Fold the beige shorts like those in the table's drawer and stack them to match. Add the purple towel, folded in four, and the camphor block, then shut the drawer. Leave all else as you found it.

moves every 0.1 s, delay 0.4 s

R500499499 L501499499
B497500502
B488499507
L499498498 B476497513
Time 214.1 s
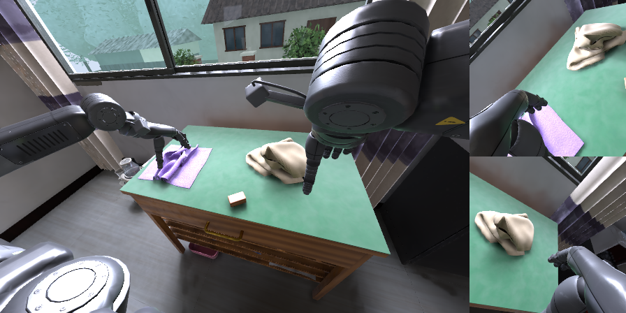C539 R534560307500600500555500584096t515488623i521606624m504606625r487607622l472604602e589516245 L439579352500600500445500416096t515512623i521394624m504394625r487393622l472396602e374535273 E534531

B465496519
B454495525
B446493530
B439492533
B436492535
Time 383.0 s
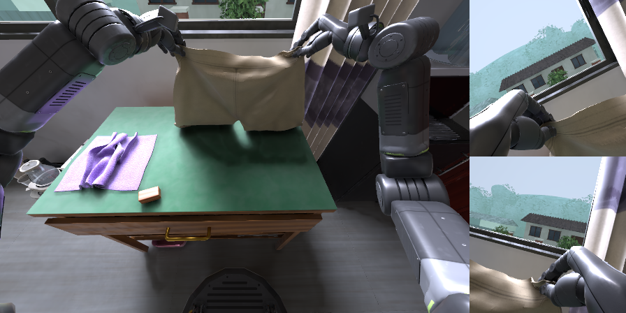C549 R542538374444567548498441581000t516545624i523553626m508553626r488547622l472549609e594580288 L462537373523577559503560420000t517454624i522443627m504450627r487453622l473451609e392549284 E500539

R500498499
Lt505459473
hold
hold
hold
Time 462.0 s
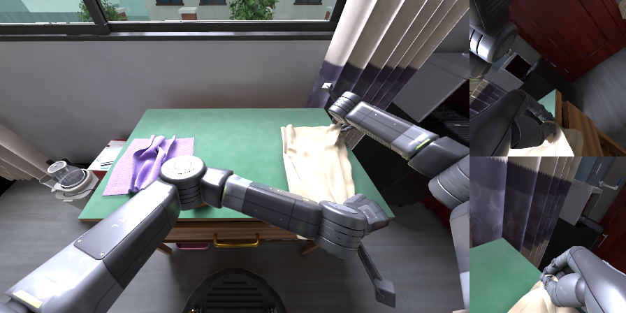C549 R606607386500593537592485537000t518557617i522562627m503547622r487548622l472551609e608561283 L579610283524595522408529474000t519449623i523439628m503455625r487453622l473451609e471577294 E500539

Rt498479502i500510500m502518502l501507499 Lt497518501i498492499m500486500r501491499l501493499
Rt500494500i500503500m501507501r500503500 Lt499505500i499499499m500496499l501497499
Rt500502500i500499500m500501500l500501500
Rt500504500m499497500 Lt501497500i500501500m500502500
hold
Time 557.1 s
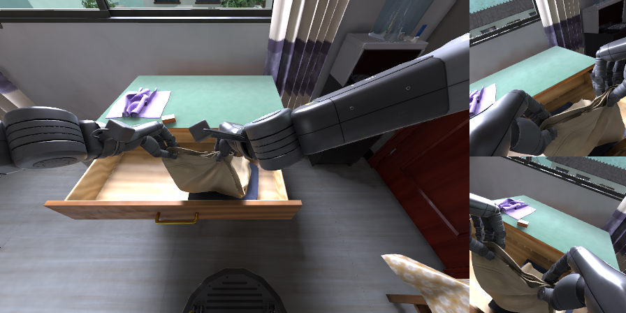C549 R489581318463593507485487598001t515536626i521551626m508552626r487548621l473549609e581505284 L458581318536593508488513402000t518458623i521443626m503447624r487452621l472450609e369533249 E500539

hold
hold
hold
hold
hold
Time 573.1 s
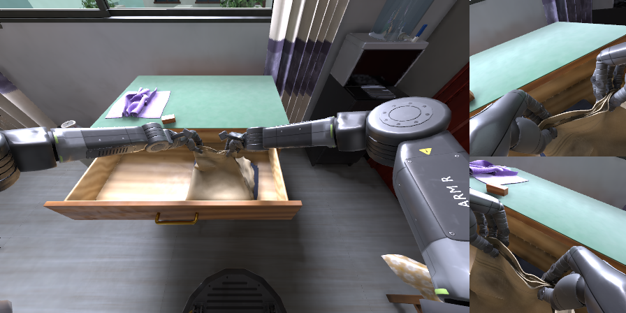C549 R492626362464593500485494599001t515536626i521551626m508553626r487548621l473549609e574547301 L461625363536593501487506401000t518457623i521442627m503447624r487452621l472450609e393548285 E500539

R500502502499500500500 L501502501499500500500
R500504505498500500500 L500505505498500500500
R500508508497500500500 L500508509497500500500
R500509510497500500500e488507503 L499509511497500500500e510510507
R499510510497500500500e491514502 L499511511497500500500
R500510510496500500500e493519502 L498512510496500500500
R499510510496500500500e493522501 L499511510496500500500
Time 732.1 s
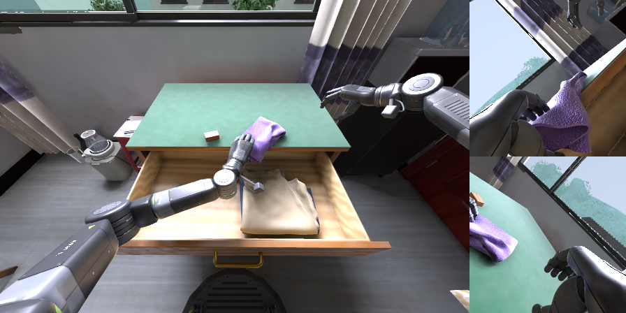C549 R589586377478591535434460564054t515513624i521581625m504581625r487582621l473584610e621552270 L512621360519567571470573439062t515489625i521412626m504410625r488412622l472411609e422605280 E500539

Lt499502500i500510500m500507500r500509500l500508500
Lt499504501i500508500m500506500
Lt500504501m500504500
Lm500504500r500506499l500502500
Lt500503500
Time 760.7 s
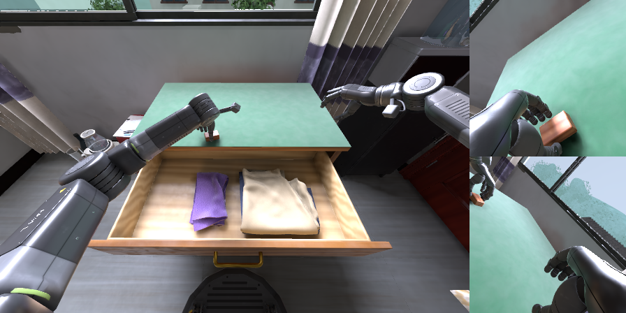C549 R589586377478591535434460564054t515513624i521581625m504581625r487582621l473584610e621552270 L472613374499600504532504405046t515482624i521422625m504421625r488420622l473418609e421577296 E500539

L499498499t500498500r500503500l500503500
L499498499500501500500t500491500i500505500m500502500r500506500l500506500
Lt500498500i500502500r500502500l500501500
Lt500496500i500505500m500505500r500503500l500503500
Li500501500m500501500r500502500
Lt501482497i500509499m500504499
Lt500500501i500501500m500502500
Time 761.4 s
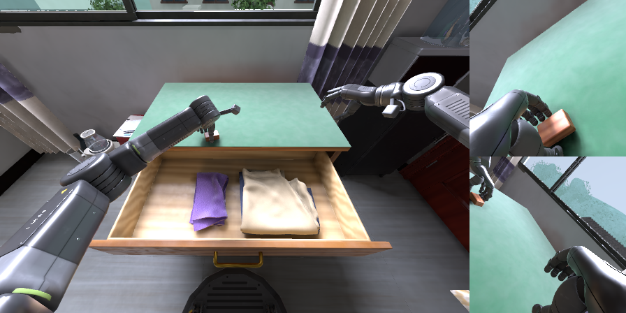C549 R589586377478591535434460564054t515513624i521581625m504581625r487582621l473584610e621552270 L472614374499600504532504405047t515484624i521422625m504421625r488423622l473421609e421577295 E500539

Lt500495499i500504499m500503499r500503500l500503500
Lt501487497i500510498m500505499r500505500l500505500
Lt503474491i499515496m500507498l500505500
Lt504465485i499520494m500510497
Lt504464484i499522493m500510497
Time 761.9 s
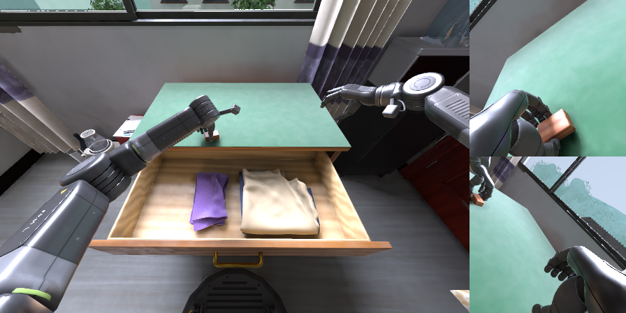C549 R589586377478591535434460564054t515513624i521581625m504581625r487582621l473584610e621552270 L472614374499600504532504405033t515474624i521427625m504426625r488426622l473424609e421577295 E500539

Li500523493m500511497
Lt504463483i500526492m500514496r500504500l500503500
hold
Lt504465484r500503500
Lt504467486i498524493m501513497
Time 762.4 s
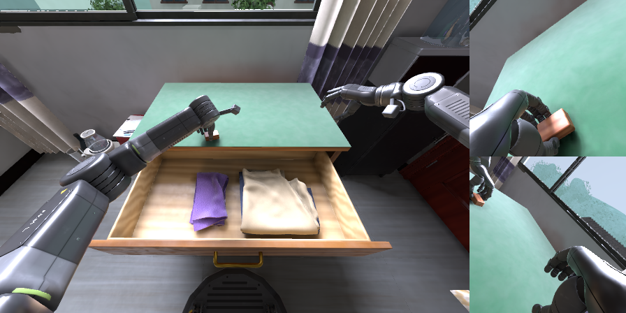C549 R589586377478591535434460564054t515513624i521581625m504581625r487582621l473584610e621552270 L472614374499600504532504405029t515472623i521428625m504427624r488430622l473429609e421577295 E500539

Lt503470488i498522494m501512497
Lt503472489i499520494m501511497
Lt503474491i500519495
Lt502476492i500518495m500510497
L499494499t502479493i499517496m500509497
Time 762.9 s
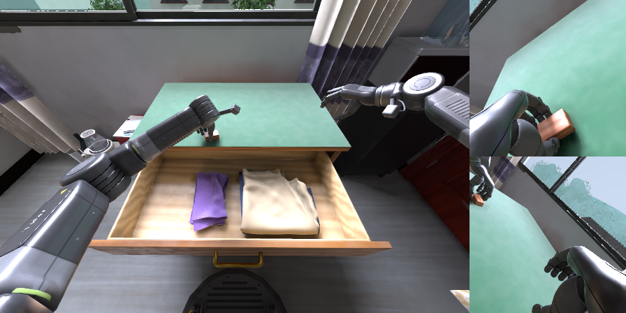C549 R589586377478591535434460564054t515513624i521581625m504581625r487582621l473584610e621552270 L472614374499600504532504405029t515472623i522429625m504428625r488434622l473432609e421577295 E500539

L498484497t502479493i499515496
L497478495m500508498
L495479490500501500500t502477493i499516496
L491485484501502501500t503475491i499517495m500509497e485495496
L487490477501503501500t503472490i499520495m500512497r500501500l500502500e476498492
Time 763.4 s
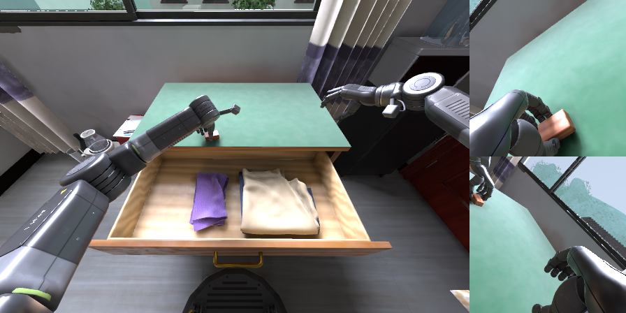C549 R589586377478591534434460564054t515513624i521581625m504581625r487582621l473584610e621552270 L472614374499600504532504405029t515473624i522429625m504428625r488434622l473432609e421577295 E500539

L482494471501504500500r500502500e470502487
L479496467501505500500t503471490e466505483
L477496466501505500500e466504481
L478498466501504500500t503474491i499518495m500510497e468503480
L478500468501504500500t502476492i499517495m500509497
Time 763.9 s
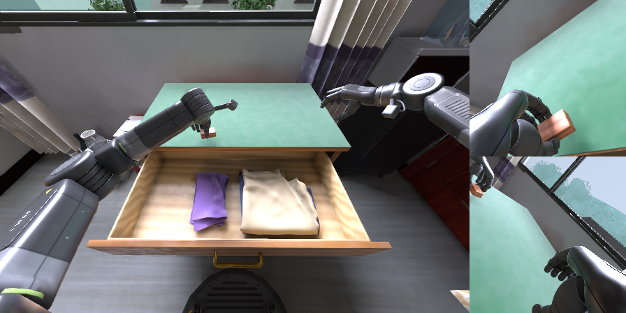C549 R589586377478591535434460564054t515513624i521581625m504581625r487582621l473584610e621552270 L468606368498600505530506405029t515473624i521429625m504428625r488434622l473432609e415575294 E500539

L478502471500505500500t502478493i500516495
L478506474500505500500t502479494i500515496
L477510475500505500500t501480494i500514496m500508497r500499500
L477515475500505500500
L477518476499505500500
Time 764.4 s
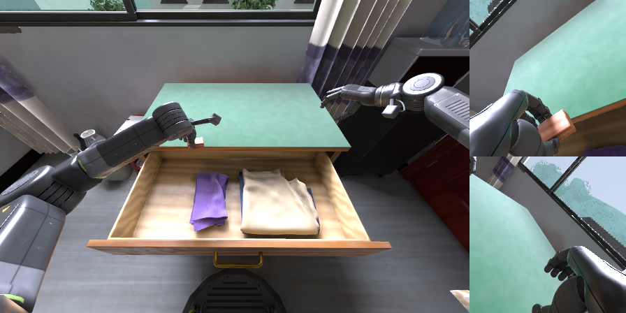C549 R589586377478591535434460564054t515513624i521581625m504581625r487582621l473584610e621552270 L458605352498600508522508403029t515474624i520430626m504429625r488436622l473434609e398577284 E500539

L478521477499505500500t502477493i499514496
L479523479500505500500t502475493i499515496m501508498
L482523480500505500500t502475492
L485523482500505500500i500516496
L488525483499504500500t502476492m500509497e487497479
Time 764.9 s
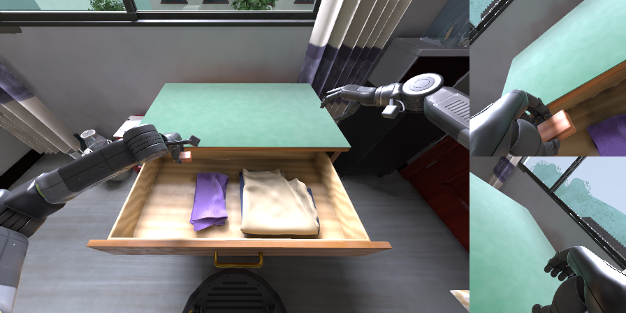C549 R589586377478591535434460564054t515513624i521581625m504581625r487582621l473584610e621552270 L448611340499600508513508401029t515474624i521430625m504429625r488435622l473434609e384578271 E500539

L489527485499503500500i500515496
L490529486498503500500t502477493r500501500
L492532487498503500500
L494533490498502500500
L496533493498502500500
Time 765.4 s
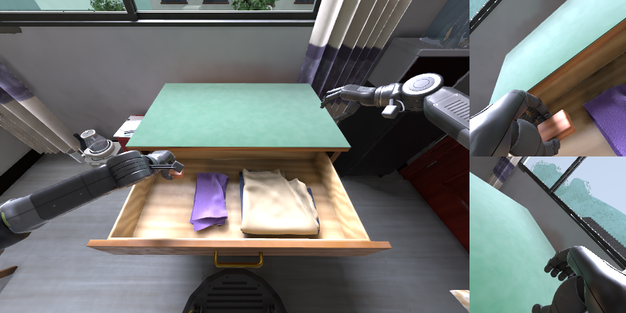C549 R590586377478591535434460564054t515513624i521581625m504581625r487582621l473584610e621553270 L439623331499600508505508400029t515474624i521430626m504429625r488435622l473434609e375578257 E500539

L498531496t502478493m500508497
L499527498i499514496
L500522499
L500516499i499515496
L500510500
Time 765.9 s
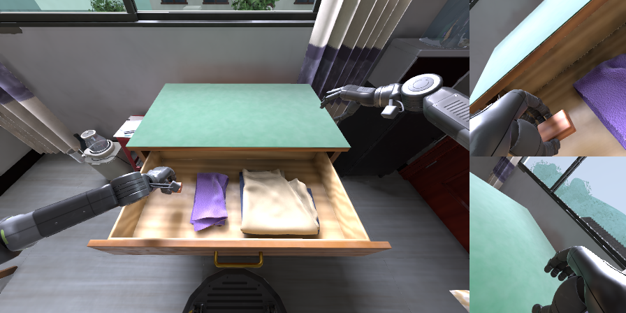C549 R590586378478591534434460564054t515513624i521581625m504581625r487582621l473584610e621553271 L436639325499600504501504400029t515474624i521430626m504429625r488436622l473434609e373581251 E500539

Lt502477493m501509498
hold
hold
hold
hold
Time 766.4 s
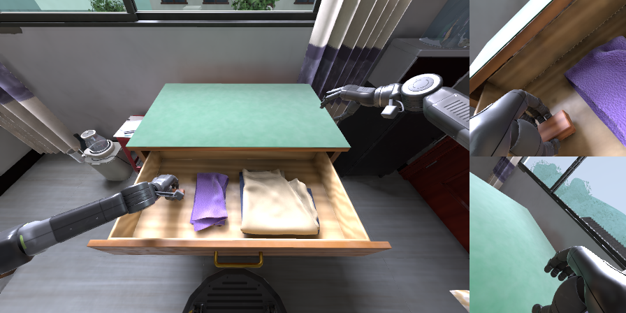C549 R589586378478591534434460564054t515513624i521581625m504581625r487582621l473584610e621553271 L436650325499600504500504400029t515474624i520430625m504429625r488436622l473434609e375585250 E500539

Lt501478493m500508497
L500498500
hold
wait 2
L500500499
L500501499
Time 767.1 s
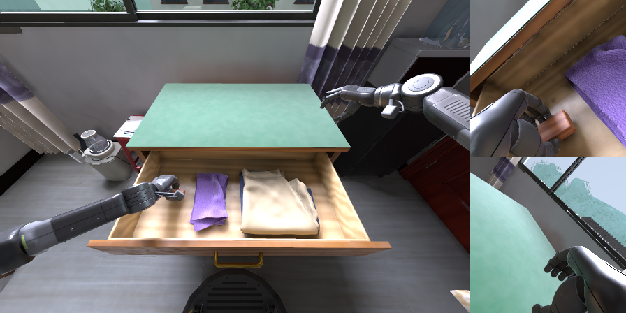C549 R590586378478591535434460564054t515513624i521581625m504581625r487582621l473584610e621553271 L436650325499600504500504400029t515474624i520430625m504429625r488436622l473434609e375585250 E500539

L500503499
L500504499
L500505499
L500505499501500499500
L500505499
L500505499e500500502
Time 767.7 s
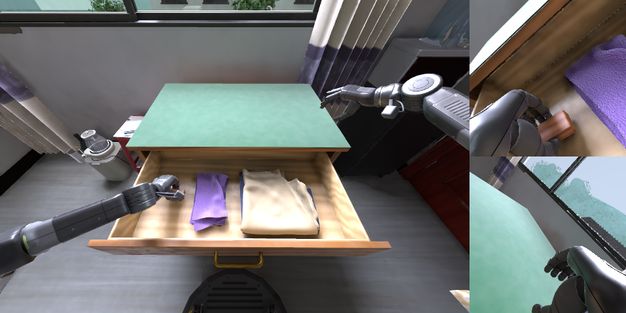C549 R590586378478591535434460564054t515513624i521581625m504581625r487582621l473584610e621553271 L436651325499600504500504400029t515474624i520430625m504429625r488436622l473434609e375585251 E500539

L500505500
L499499499
hold
hold
hold
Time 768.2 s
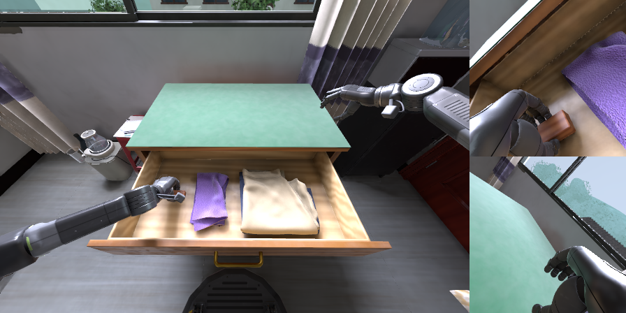C549 R589586378478591535434460564054t515513624i521581625m504581625r487582621l473584610e621552271 L436653325500600505500505400029t515474624i520430625m504429625r487436622l473434609e375586250 E500539

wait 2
L500499500t501484496i500510498m500506498
Lt500495499i500503499m500502499
Lt500501500i500499500m500499500r500499500l500499500
Lt500501500i500499500m500499500r500498500l500498500
Lt500502500i500498500m500498500r500497500l500497500
Lt500502500i500498500m500498500r500497500l500497500
Lt500507500i500494500m500494500r500492500l500492500
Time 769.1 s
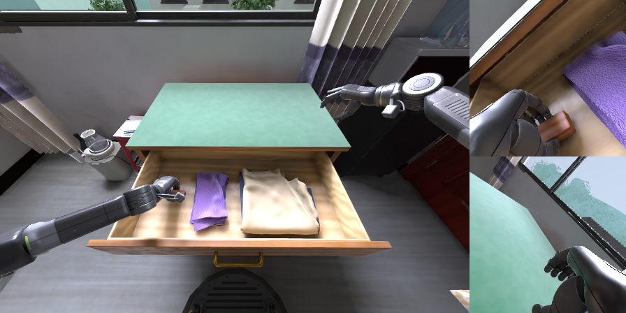C549 R590586377478591535434460564054t515513624i521581625m504581625r487582621l473584610e621552270 L436653325500600504500504400031t514475624i521430625m504429625r487436622l473434609e375586251 E500539

Lt500510500i500492500m500492500r500488500l500486500
Lm500494500r500488500
Lt501504500
hold
hold
hold
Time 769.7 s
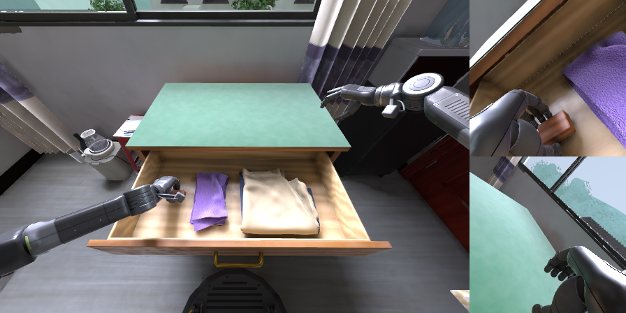C549 R590586377478591535434460564054t515513624i521581625m504581625r487582621l473584610e621552270 L436653325500600504500504400045t514482624i521423625m504422625r487427622l472424610e375586250 E500539

hold
R498498495500503500500 L500488499
R496496489500506501500 L500475500t500496500i500503500m500502500r500503500l500502500
R492495482501508503500 L500461501502501500500t500495500i500502500m500501500l500504500
R489495477502510504500 L501455501504501500500t501485498i500507499m500503499r500503500
R485496472504512505500 L505451506510502500500t500499500i500501500m500500501
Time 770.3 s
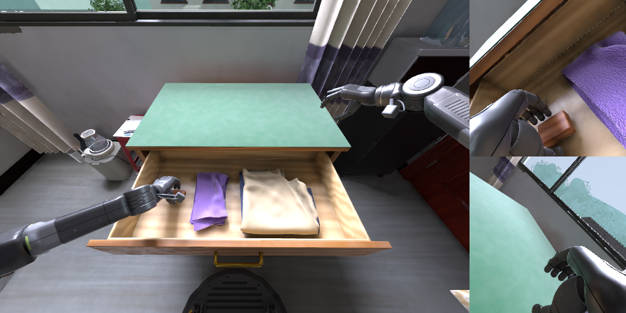C549 R589586377478591535434460564054t515513624i521581625m504581625r487582621l473584610e621552270 L436653325500600504500504400052t515487624i521420625m504419625r487420622l472417609e375586250 E500539

R482496470506513506500 L509452510514502500500t500491499i500506500m500503500
R483497473506510506500 L510461510514502500500t499506501i500499501
R486498480505507505500e507491482 L508473507511502499500i500499500m500502500
R489499484503506504500e505492485 L507480505508502499500
R489499485503506504500e504497488 L506482505508501500500t500500501i500502500m500501500r500501500
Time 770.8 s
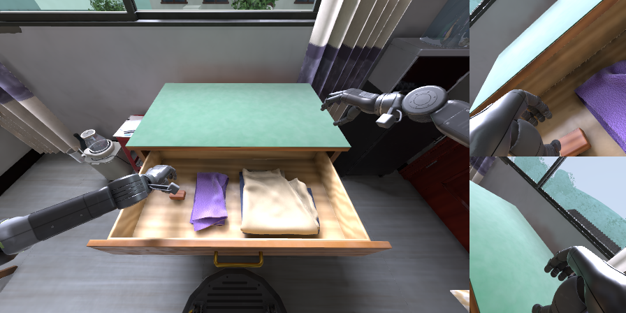C549 R585584368480589541448455572054t515513624i521581625m504581625r487582621l473584610e629550259 L437633327500599514498514401040t516478624i521424625m504421625r487423622l472421609e372580250 E500539

R488499484504506503500e504506488 L507482503509501500500t500498500i500501500m500501500r500504500l500504500
R488500484505505503500 L507484501510500499500t501488498i500506499m500503499
R488499484505505503500 L506483500511500499500t500498500i500502500m500503500l500502500
R488500483506505504500 L507483498513500499500t501492499i500504500m500502500l500501500
R486500481508506504500 L508481497515500499500t501486497i500508499m500504500
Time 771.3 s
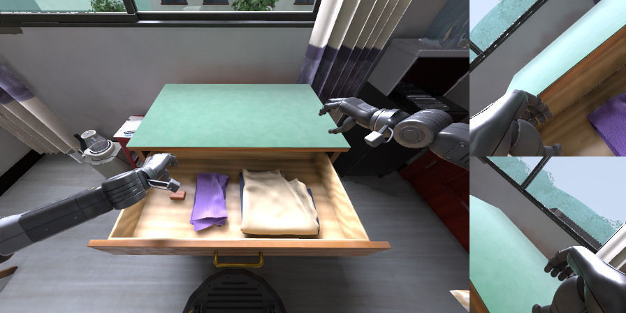C549 R579584359479584551461445574054t515513624i521581625m504581625r487582621l473584610e633548248 L441620332501595531496531405042t515481625i521425625m504424625r487423622l472421609e372579251 E500539

R485500479509506504500 L510480497516500499500t500503500i500499500m500501500
R484499479510506504500 L510480497517500499500
R484499480510506504500 L511483496517500499500
R484499481510507504500 L511485495518500499500
R485499484509506504500 L511489495517500499500
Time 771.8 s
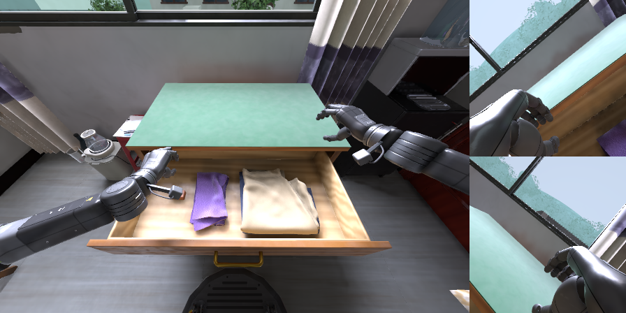C549 R572584351480576561472435571054t515513624i521581625m504581625r487582621l473584610e635554242 L445611332502586551496551414022t516467623i521433625m504428625r487427622l472425609e372581249 E500539

R487500487508505503500 L510492495515500499500e506513497
R490500490507504503500e497512503 L508496496512500499500
R492500492505504502500 L506498497510500500500
R495500495503502501500 L504500497506500500500
R497498498502501500500 L502499498503500500500
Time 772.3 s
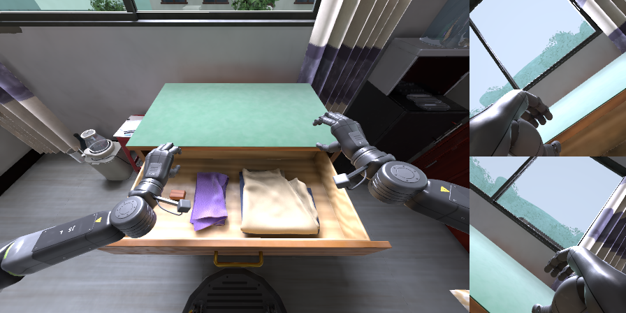C549 R565583342482564575484423562054t515513624i521581625m504581625r487582621l473584610e635559239 L451603332504568573497573432035t515478624i521427625m504428625r487427622l472425609e375588248 E500539

R499499499
hold
hold
hold
hold
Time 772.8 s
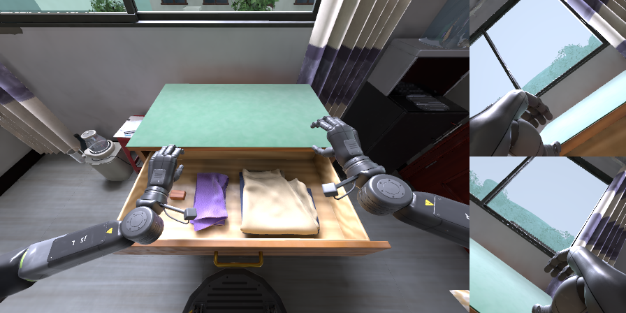C549 R562584340484558580488419557054t515513624i521581625m504581625r487582621l473584610e635563240 L453603331504559581497581442035t515478624i521427625m504428625r487427622l472425609e377593247 E500539

R500499500
hold
R500499500
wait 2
B498498500
B493493500
B484486500
B475477500
R503498496 B467469500
B461463500
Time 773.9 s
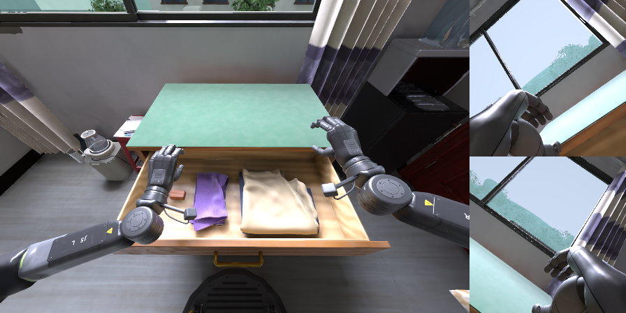C549 R562584340484558580488419557054t515513624i521581625m504581625r487582621l473584610e635563240 L453603331504559581497581441035t515478624i521427625m504428625r487427622l472425609e377593247 E500539

R502500499 B456460500
B453457500
B452455500
L500499500 B452455499
B454457499
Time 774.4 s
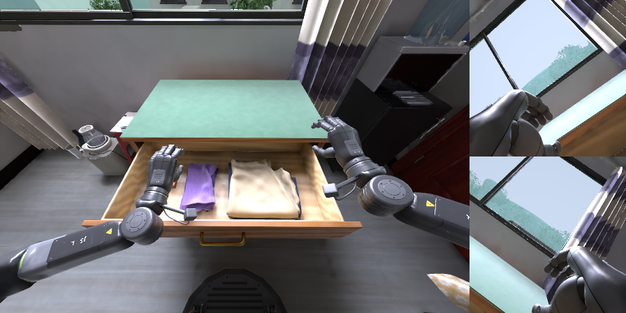C549 R563584340484558580488419557054t515513624i521581625m504581625r487582621l473584610e633563242 L453603331504559581497581442035t515478624i521427625m504428625r487427622l472425609e375593249 E500539

B458461500
B463466500
B470472500
B478480500
B487488500
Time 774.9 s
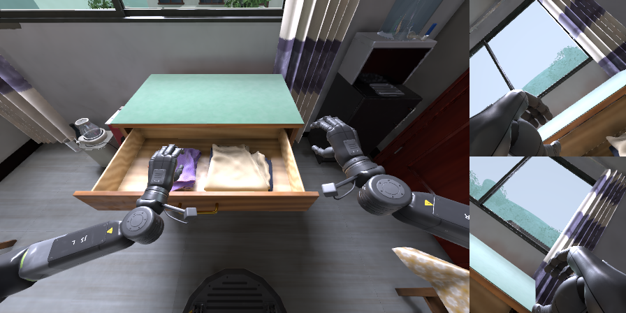C549 R562584340484558580488419557054t515513624i521581625m504581625r487582621l473584610e632564243 L453603331504558581497581442035t515478624i521427625m504428625r487427622l472425609e375593250 E500539

hold
hold
hold
hold
hold
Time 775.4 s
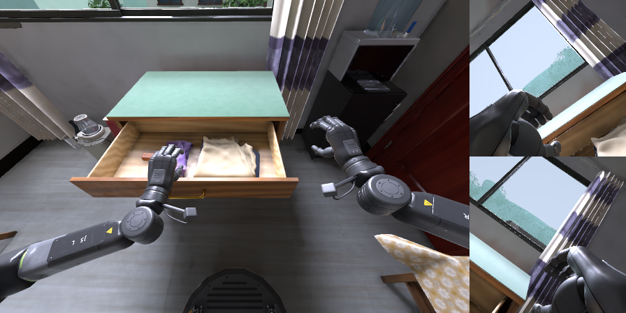C549 R562584340484558580488419557054t515513624i521581625m504581625r487582621l473584610e633564241 L453602332504558581497581442035t515478624i521427625m504428625r487427622l472425609e376593248 E500539

hold
hold
hold
L500500491501499500500r500501500l500501500
L500501482t500495500i500502500m500501500
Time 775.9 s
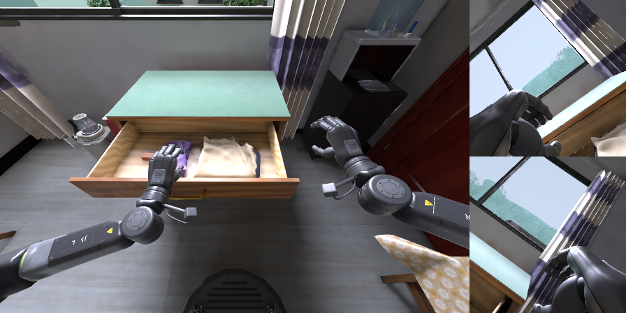C549 R562584340484558580488419557054t515513624i521581625m504581625r487582621l473584610e635563240 L453603331504559581497581441035t515478624i521427625m504428625r487427622l472425609e377593247 E500539

L500503474502498500500t500499500i500501500
L500506471503497500500t500496500i500502500r500501500
L501509471503497499500t500502500i501500500
L501511473502498499500t500501500i500501500m500502500r500502500l500502500
L501514476501498500500t500497500i500502500m500501500e501506489
L501517479499499500500t500500501i500501500
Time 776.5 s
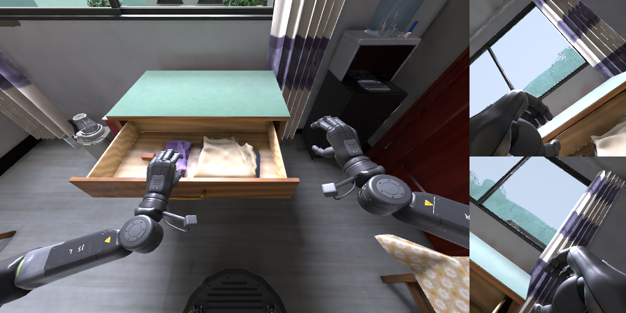C549 R562584340484558580488419557054t515513624i521581625m504581625r487582621l473584610e635563240 L453603325502557582498582443032t515476624i521429625m504428625r487428622l472426609e377594244 E500539

L502521482497499500500t500496500i500502500
L502525484495500500500t500502500i500499500
L501527488494500500500i500499500
L500528493493500500500i500499500
L500529499492500500500
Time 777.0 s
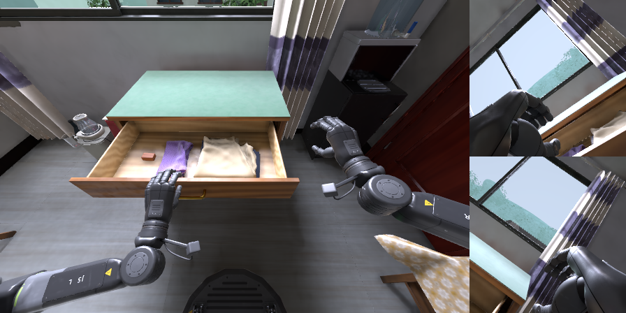C549 R562584340484558580488419557054t515513624i521581625m504581625r487582621l473584610e635564240 L454610313500555583501583445029t515474624i521430625m504430625r488430622l472428609e378598238 E500539

L501529502491500500500
L500529504490500500500e503503505
L500527505490500500500
L500522507493500500500
L500517509
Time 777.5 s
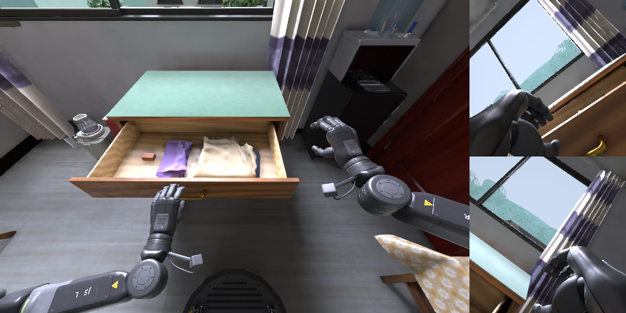C549 R562584340484558580488419557054t515513624i521581625m504581625r487582621l473584610e635564240 L455624308500564577501577436031t515476624i521430625m504430625r488430622l472428609e379601234 E500539

L500512510
L500508509
L499504505
hold
hold
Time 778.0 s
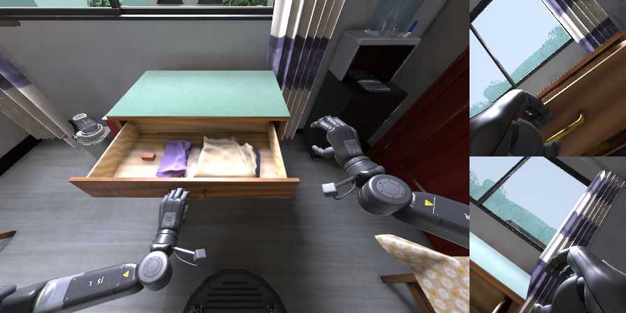C549 R562584340484558580488419557054t515513624i521581625m504581625r487582621l473584610e635563240 L455637310499573568501568427031t515476624i521430625m504430625r488430622l472428609e381603236 E500539

hold
L500499500
hold
hold
L500500500
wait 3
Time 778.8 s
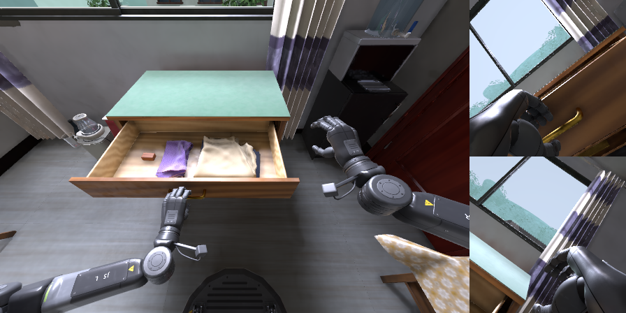C549 R562584340484558580488419557054t515513624i521581625m504581625r487582621l473584610e635563240 L455639313499573568501568427031t515476624i521430625m504430625r488430622l472428609e382604236 E500539

L500500500t500499500r500502500l500502500
L500502502t500492499i500503500m500501500
L500503504t500498500i500502500
L499503504t500495499i500503500
L499504504t500503500i500501500m500501500
L499504504t500502500m500502500
L500504504
L500503504499501500500
L500503504
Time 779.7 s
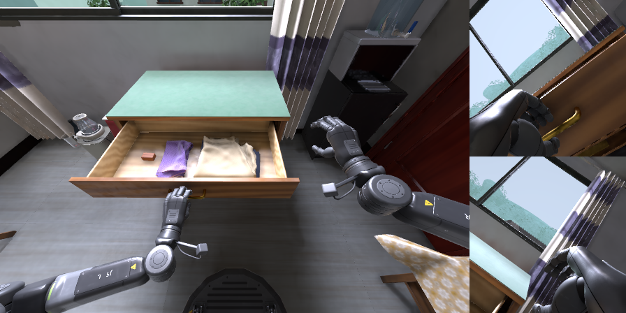C549 R562584340484558580488419557054t515513624i521581625m504581625r487582621l473584610e635563240 L455640314500573568501568427026t515472624i521432625m504431625r488432622l472429609e382604237 E500539

hold
hold
hold
Lt500498500i500503500m500502500r500503500l500503500
Lt500497500i500502500m500501500
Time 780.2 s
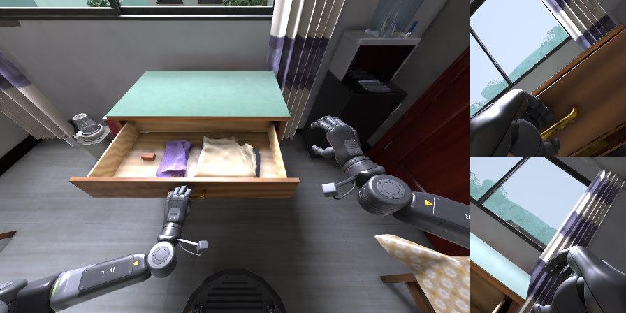C549 R562584340484558580488419557054t515513624i521581625m504581625r487582621l473584610e635563240 L455643316500573568500568427026t515474624i521433625m504432625r488432622l472429609e383605238 E500539

Lt501485496i500508498m500503499
Lt500499500i500501500m500500501
Lt501491498i500506499m500503500
Lt502486495i500509497m500505498r500505500l500506500
Lt502484495m500506498r500503500l500503500
Lt502480492i499511496m500506498r500506500l501506500
L500499500t503475489i499514495m500506499
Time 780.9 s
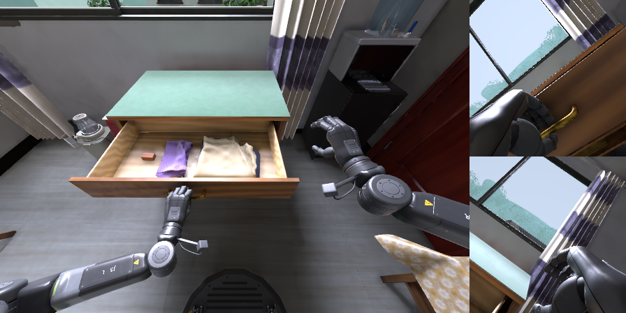C549 R562584340484558580488419557054t515513624i521581625m504581625r487582621l473584610e635563240 L455643316500574568500568426014t516465622i521438624m504435625r488434622l472432610e383605238 E500539

Lt504469483i499519492m500507497
Lt504468482m500508497r501507497
Lt505466481i498522491m501510496l500503500
hold
Lr500505498
